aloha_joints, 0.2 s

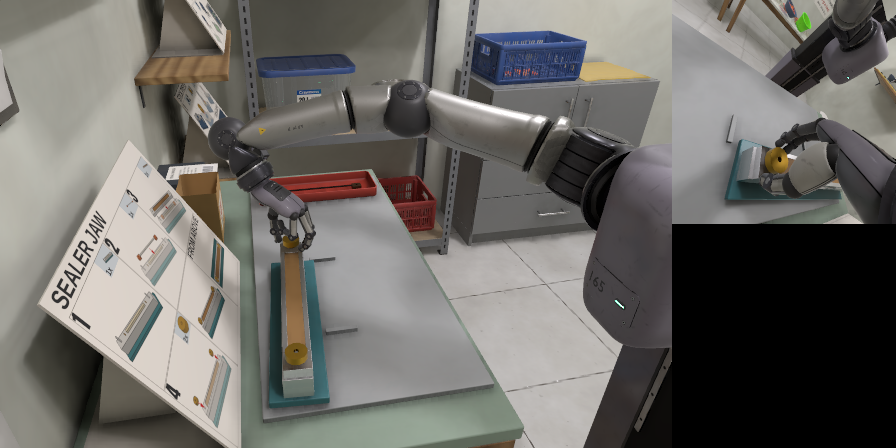R joints 107 41 50 47 139 110 34, 495 -316 87, 1 0 -100, -83 56 -1, 37, tips 12 14 105, 20 63 106, 5 65 105, -8 34 55. Torso joints 706. Base. Camera 525 413 544, -13 -85 -51, -99 16 -1
[1.867, 0.721, 0.881, 0.825, 2.427, 1.914, 0.594, 0.46, 0.012, 0.014, 0.105, 0.020, 0.063, 0.106, 0.005, 0.065, 0.105, -0.008, 0.034, 0.055, 0.706, 0.000, 0.000, 0.000]

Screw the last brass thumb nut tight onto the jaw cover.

[1.921, 0.633, 0.812, 0.943, 2.158, 1.961, 0.054, 0.46, 0.013, 0.014, 0.105, 0.020, 0.064, 0.106, 0.005, 0.065, 0.105, -0.008, 0.034, 0.055, 0.706, 0.000, 0.000, 0.000]
